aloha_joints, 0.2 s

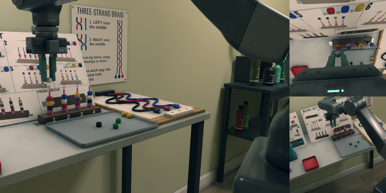R joints -2 63 36 0 81 18, 772 -40 143, 0 0 -100, -27 -96 0, 16. Torso joints 472. Camera 96 579 272, 47 -86 -20, -88 -48 3
[-0.034, 1.097, 0.628, 0.005, 1.418, 0.309, 0.15, 0.472]

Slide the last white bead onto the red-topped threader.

[-0.033, 1.100, 0.626, 0.005, 1.414, 0.309, 0.12, 0.472]
